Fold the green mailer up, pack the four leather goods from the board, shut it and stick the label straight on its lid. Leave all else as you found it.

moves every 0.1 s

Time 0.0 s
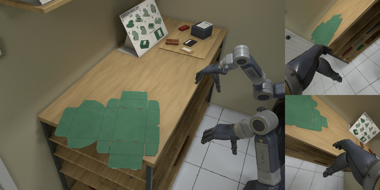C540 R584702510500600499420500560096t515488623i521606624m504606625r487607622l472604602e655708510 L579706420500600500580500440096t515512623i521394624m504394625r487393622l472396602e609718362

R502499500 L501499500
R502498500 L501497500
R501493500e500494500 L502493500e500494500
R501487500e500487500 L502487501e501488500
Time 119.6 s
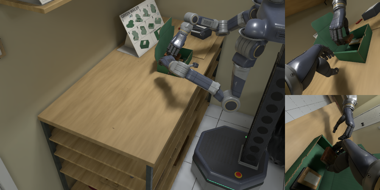C540 R553714603473596511458498409053t515510624i521578626m504578625r487577621l473574609e636695657 L539716570485587548526550417045t515483624i521423625m504423625r487422621l472420609e615722505

hold
hold
R501500501
hold
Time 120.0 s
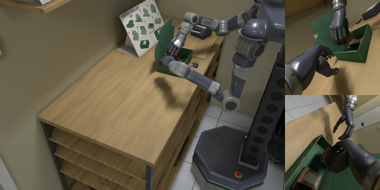C540 R553714603473596511458498409053t515510624i521578626m504578625r487577621l473574609e636695657 L539716570485587548526550417045t515483624i521423625m504423625r487422621l472420609e615722505

hold
hold
R501516500
R501533500
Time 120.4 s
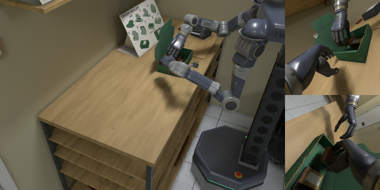C540 R553719603473596511458498409053t515510624i521578626m504578625r487577621l473574609e637696656 L539716570485587548526550417045t515483624i521423625m504423625r487422621l472420609e615722505

R502540499
R501538500
R501528499
R501515500
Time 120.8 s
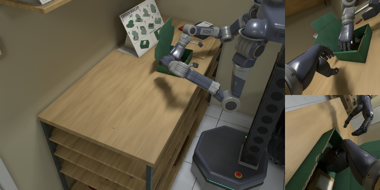C540 R553733603473596511458498409053t515510624i521578626m504578625r487577621l473574609e643703652 L539716570485587548526550417045t515483624i521423625m504423625r487422621l472420609e615722505

R502506500
hold
hold
hold
Rt500509499i500494499m500497499r500499500
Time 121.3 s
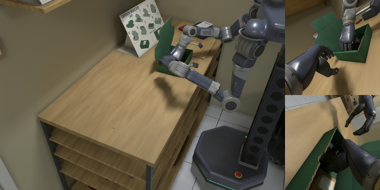C540 R553734603473596511458498409053t515510624i521578626m504578625r487577621l473574609e644704651 L539716570485587548526550417045t515483624i521423625m504423625r487422621l472420609e615722505

R500498500t499500500i500499500m500499500r500499500
R500497500t500499500i500502500m500502500r500502500l500502500
R501494500t500498500i500503500m500503500r500503500l500503500e498496504
R502476502t500497500i500504500m500504500r500505500l500505500e494490509
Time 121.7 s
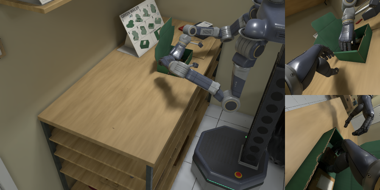C540 R553733603473596511458498409057t515508624i521580626m504580626r487579621l473576610e643703652 L539716570485587548526550417045t515483624i521423625m504423625r487422621l472420609e615722505

R505457506t500494500i500509500m500509500r500510500l500511500e491484514
R514450515t500496500i500509500m500509500r500510500l500512499e498484517
R522453525499501500500r500507500e509487518
R529464537498508499500e523495516
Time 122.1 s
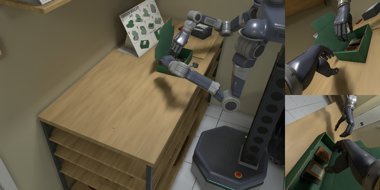C540 R559711612472595511456497410072t515503624i521590626m504590625r487590622l472589609e643697659 L539716570485587548526550417045t515483624i521423625m504423625r487422621l472420609e615722505

R532475546497516499500l500502500e534503512
R531483552496523499500e540508506
R528488555495526499500t500501500l500501500
R525491557495528499500l500501499
